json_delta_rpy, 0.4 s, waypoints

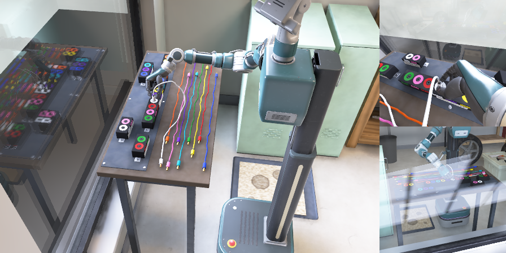R 581 -220 66, -8 64 -77, 100 8 -3, 5, tips 15 32 125, 17 59 126, 7 45 63, -10 43 56, -22 41 51. Base. Camera 197 1061 1120, 12 -72 -69, -99 -16 0

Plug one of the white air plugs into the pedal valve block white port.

{"arm": {"position": {"x": 0.4, "y": -6.7, "z": 19.6}, "rotation": {"roll": 0.0, "pitch": -0.1, "yaw": 0.0}, "grip": 0.11, "thumb": {"thumb_x": 0.0, "thumb_y": -3.0, "thumb_z": -1.0}, "index": {"index_x": -0.9, "index_y": 5.1, "index_z": -1.0}, "middle": {"middle_x": 0.0, "middle_y": -0.3, "middle_z": 4.9}, "ring": {"ring_x": 0.0, "ring_y": -1.8, "ring_z": 5.5}, "little": {"little_x": 0.5, "little_y": -1.5, "little_z": 4.8}}}
